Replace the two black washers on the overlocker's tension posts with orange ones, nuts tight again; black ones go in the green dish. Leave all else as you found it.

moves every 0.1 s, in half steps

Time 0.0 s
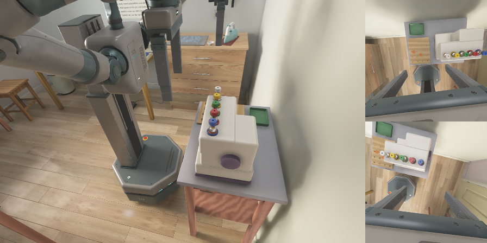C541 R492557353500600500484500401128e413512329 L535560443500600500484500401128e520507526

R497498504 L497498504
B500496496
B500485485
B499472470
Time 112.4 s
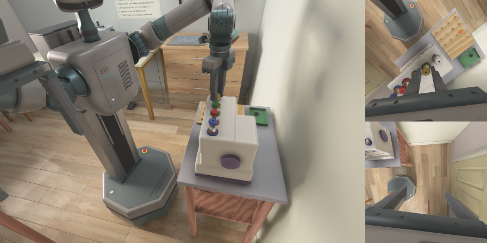C541 R439557297500600500456500410128e357512297 L529601399501600500578499563032e536527483

L498498502500628500500e516536500
L500500502498628500500
L500500502498628500500
L499500504500628500500e514534498
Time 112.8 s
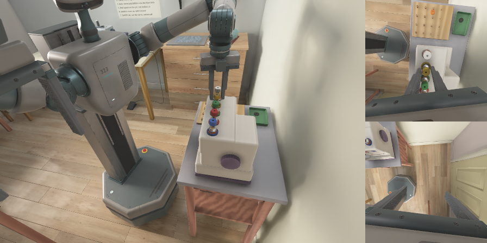C541 R439557297500600500456500410128e357512297 L529601398500600500600500490032e539533483

L499498504500628500500
L497498504500628500500
L498500502500628500500
L500498502500628500500e509530493
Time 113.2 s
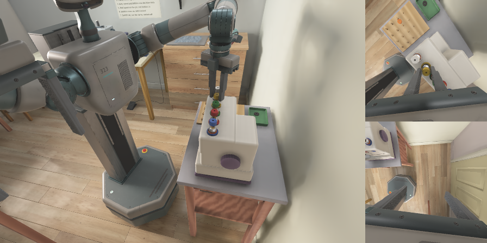C541 R439557297500600500456500410128e357512297 L529601398500600499564499423032e541539483

L500498502500628500500
L498498502500628500500
L497500504500628500500e507528493
L499498504500628500500
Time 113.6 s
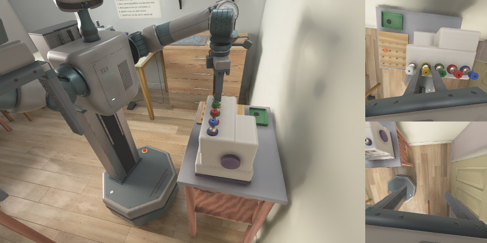C541 R439557297500600500456500410128e357512297 L529601398500600499491499400032e543544482

L499498504500628500500
L500498502500628500500
L498500502500628500500e505524491
L500500502500620498500
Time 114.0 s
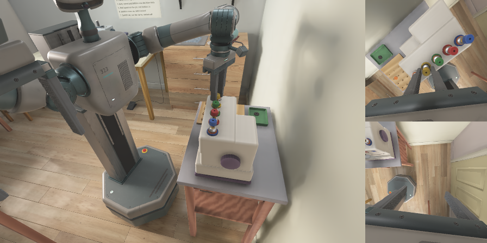C541 R439557297500600500456500410128e357512297 L529601398499600500424499435032e544549481

L499498504500584498500
L497498504500544500500
hold
hold
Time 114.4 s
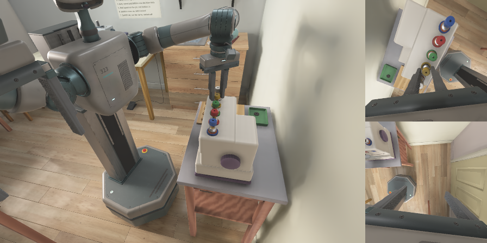C541 R439557297500600500456500410128e357512297 L529601398499600500405500468032e544550480

hold
L499498504500456500487
L499498504500414500500
L500498502500384500500e495476505
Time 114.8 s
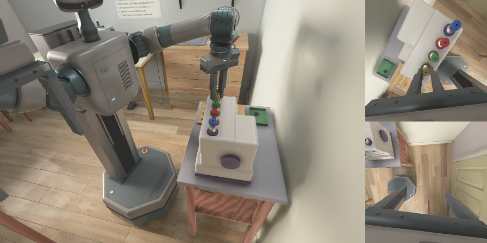C541 R439557297500600500456500410128e357512297 L529601398499600500415500448024e544549481

L500498502500374500500
L500498502500372500500
L500498502500372500495
L500498502500372500500e491472503
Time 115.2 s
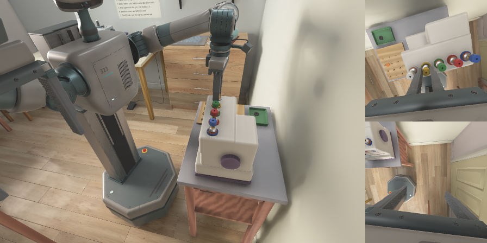C541 R439557297500600500456500410128e357512297 L529601398499600500474500403024e543545482

L500498502500372500500
L500498502500372500500
L500498502500372500500
L500498502500372500500e490468500
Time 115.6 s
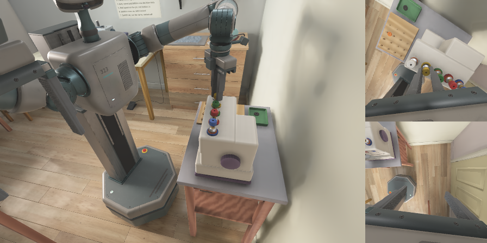C541 R439557297500600500456500410128e357512297 L529601398500600499549500413024e542540483

L500498502500372500500
L500498502500372500500
L500498502500372500500
L500498502500372500500e486466496
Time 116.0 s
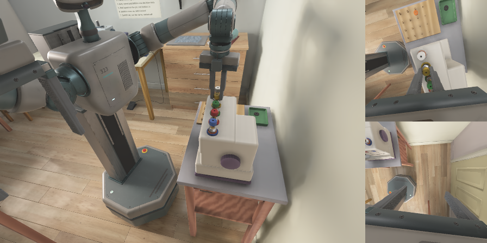C541 R439557297500600500456500410128e357512297 L529601398500600499596500473024e540534483

L500498502500372500500
L500498502500372500500
L500498502500372500500
L500498502500372500500e483464493
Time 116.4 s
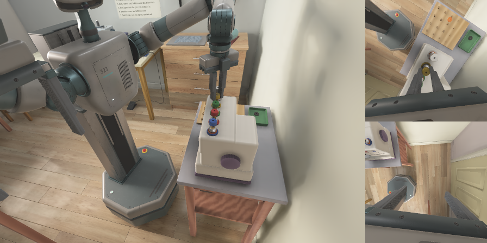C541 R439557297500600500456500410128e357512297 L529601398501600500588500548024e537528483

L500498502500372500500
L500498502500372500500
L500498502500372500500e479462493
L500498502500372500500
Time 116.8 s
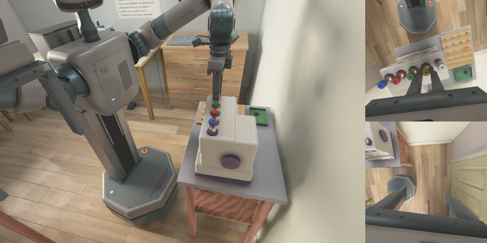C541 R439557297500600500456500410128e357512297 L529601398501600500529500596024e534522483

L500498502500372500500
L500498502500372500500
L500498502500372500500e474458488
L500498502500372500500
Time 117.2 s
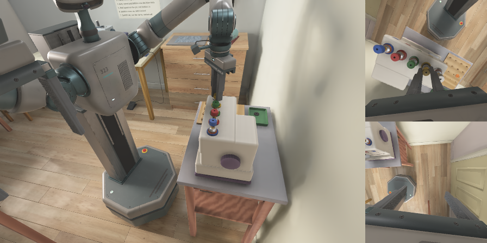C541 R439557297500600500456500410128e357512297 L529601398500600501453500588024e529515481

L500498502500386500510
L500498502500458500508
L499498504500540500500
L499498504500600500500
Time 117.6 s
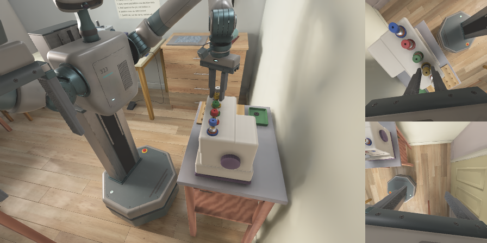C541 R439558296500600500456500410128e357512297 L529601398500600501427499568032e527511480

L499498506500622500500e527540508
L499500504500628500500
L500498502500628500500
L500498502500628500500
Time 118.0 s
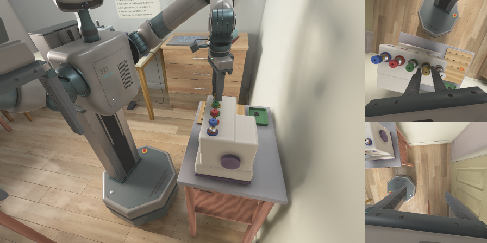C541 R439557297500600500456500410128e357512297 L529601399500600501493499600032e532518482

L500498502500628500500
L499500504500628500500e522540503
L499500504500628502500
L497500504500628502500
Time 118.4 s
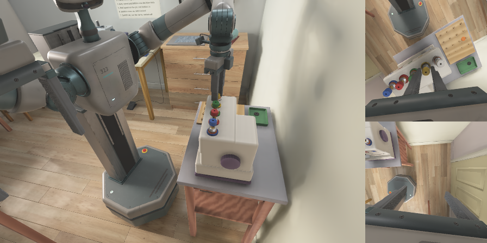C541 R439557297500600500456500410128e357512297 L529601399501600500565499576032e536525483

L498498502500628500500e516536500
L498498502498628500500
L498498502500628500500
L500500502500628500500e514534498
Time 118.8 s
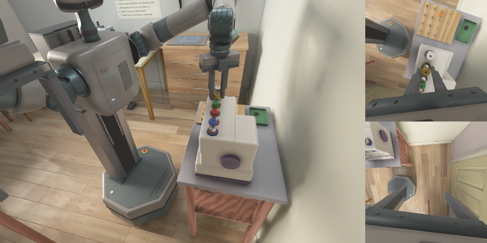C541 R439557297500600500456500410128e357512297 L529601398500600500600500508032e539532483

L499500504500628500500
L499498504500628500500
L499498504500628500500
L499498504500628500500e509530493
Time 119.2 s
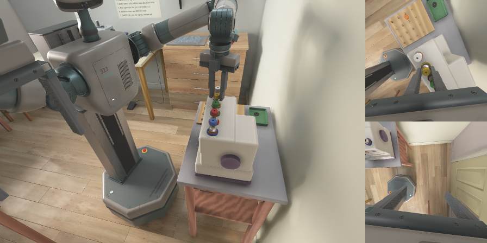C541 R439557297500600500456500410128e357512297 L529601399500600500577500436032e541538483

L500500502500628500500
L498500502500628500500
L498498502500628500500
L499498504500628500500e507526493
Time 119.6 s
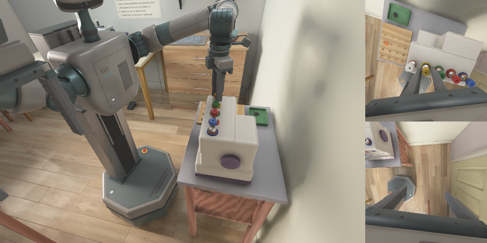C541 R439557297500600500456500410128e357512297 L529601398500600500510500400032e543543482

L499498504500628500500
L499500504500628500500
L498500502500628500500
L500498502500628500500e505526491
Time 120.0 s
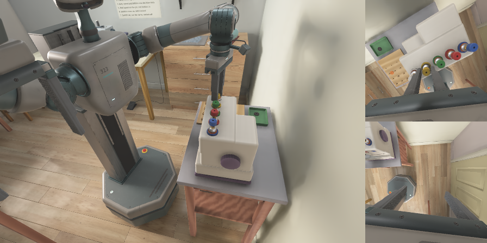C541 R439557297500600500456500410128e357512297 L529601399499600500437499422032e544548481

L500498502500620500500
L499498504500584500500
L497500504500544500500
hold
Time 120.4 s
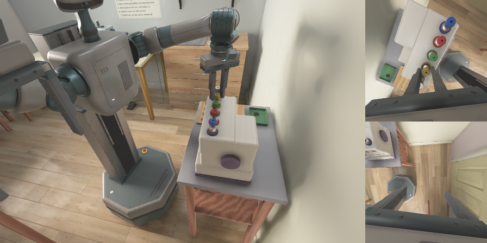C541 R439557297500600500456500410128e357512297 L529601398499600500405499468032e544551480

hold
hold
L500498502500456500487
L500498502500412500500e495478503
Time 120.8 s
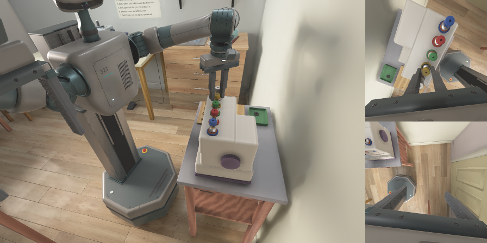C541 R439557297500600500456500410128e357512297 L529601398499600500407499463024e544551480

L500498502500382498500
L500496502500374498500
L500498502500372500500
L500498502500372500500
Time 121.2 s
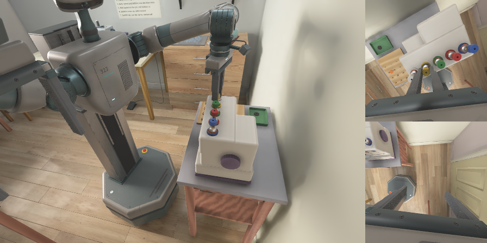C541 R439557297500600500456500410128e357512297 L529601398499600500455499410024e543546482

L500496502500372500500e493474503
L500496502500372500500
L500496502500372500500
L500498502500372500500e490468500
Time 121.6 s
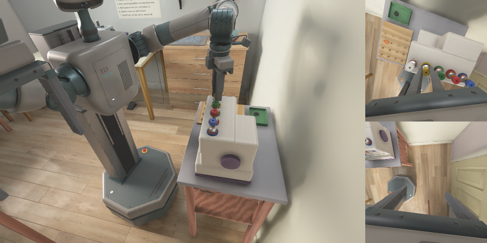C541 R439557297500600500456500410128e357512297 L529601398500600499531499405024e542542483

L500496502500372500500
L500496502500372500500
L500496502500372500500
L500496502500372500500e488468498
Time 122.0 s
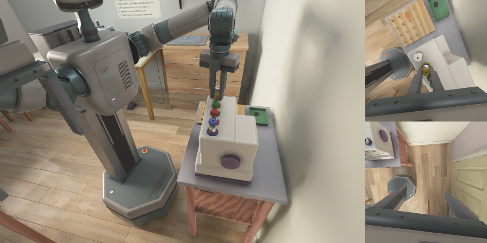C541 R439557297500600500456500410128e357512297 L529601398500600499589500454024e540536483

L500496502500370500500
L500496502500370500500
L499496504500372500500e484464496
L499496504500372500500
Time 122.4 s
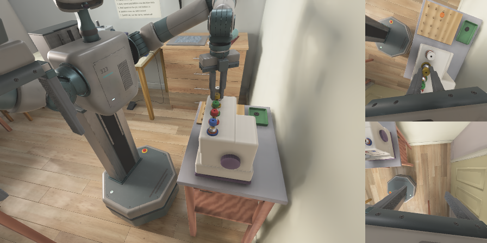C541 R439557297500600500456500410128e357512297 L529601398501600500595500530024e538530483

L500496502500372500500
L500496502500372500500e483464493
L500496502500372500500
L500496502500372500500
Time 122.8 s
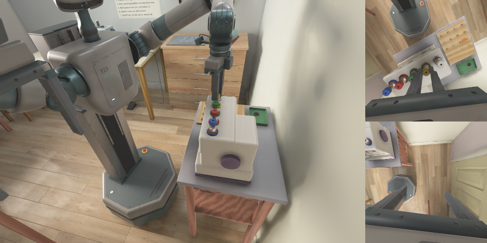C541 R439557297500600500456500410128e357512297 L529601398501600500547500588024e535524483

L500496502500372500500e477460492
L500496502500372500500
L499496504500372500500
L500496502500372500500
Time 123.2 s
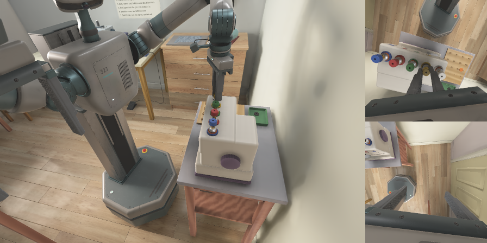C541 R439557297500600500456500410128e357512297 L529601399500600501471499596024e531517482

L500496502500372500500e472456488
L500496502500386500510
L500496502500458500508
L499498504500540500500
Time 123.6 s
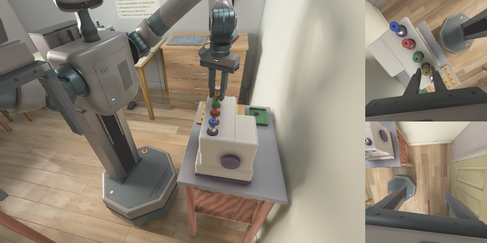C541 R439557297500600500456500410128e357512297 L529601398500600501420499561032e527510480

L499500504500598500500
L501500504500622500500
L499498504500628500500
L497498504500628500500e525542506
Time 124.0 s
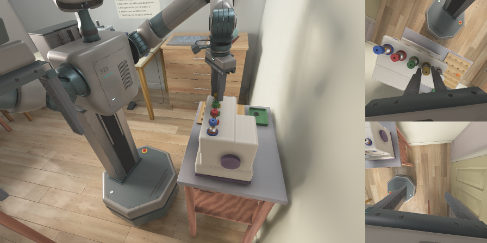C541 R439557297500600500456500410128e357512297 L529601399500600501474499596032e531517482

L497498504498628500500
L498498502500628500500
L499500504500628500500e520540501
L500500502500628500500
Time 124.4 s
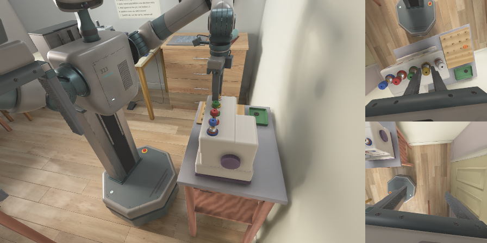C541 R439557297500600500456500410128e357512297 L529601398501600500549499587032e535524483

L500500502500628502500
L500498502500628500500
L500498502500628500500e514534498
L499498504500628500500
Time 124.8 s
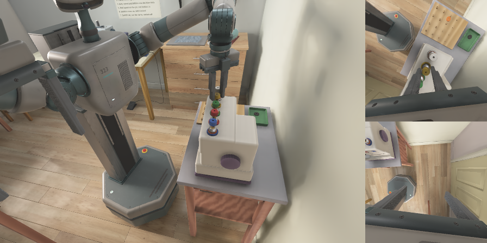C541 R439557297500600500456500410128e357512297 L529601398501600500596499528032e538531483

L497498504500628500500
L497498504500628500500
L500500502500628500500e513532496
L500500502500628500500
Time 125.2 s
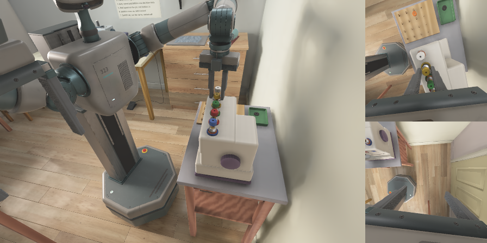C541 R439557297500600500456500410128e357512297 L529601398501600500588499452032e540537483

L500500502500628500500
L497498504500628500500
L497498504500628500500e507528493
L499498504500628500500
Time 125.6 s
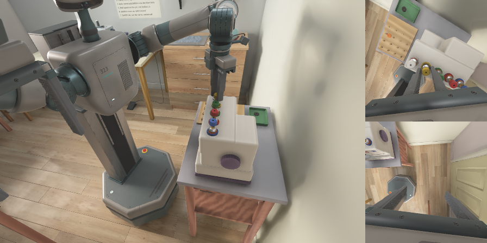C541 R439557297500600500456500410128e357512297 L529601398500600500529500404032e542542482

L500498502500628500500
L500498502500628500500
L498500502500628500500e506524489
L499500504500628500500
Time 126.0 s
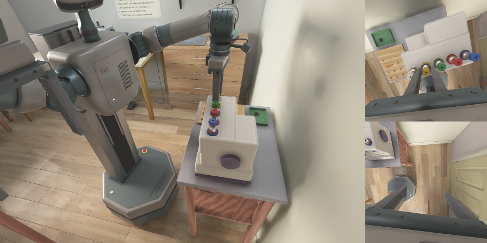C541 R439557297500600500456500410128e357512297 L529601398500600499453499412032e543547481

L499500504500628500500
L499498504500620500500
L499498504500584500500
L498498502500544500500
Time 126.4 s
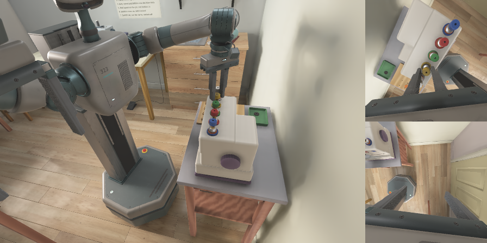C541 R439557297500600500456500410128e357512297 L529601399499600500407499463032e544551481

hold
hold
hold
L499498504500456498487e498488502
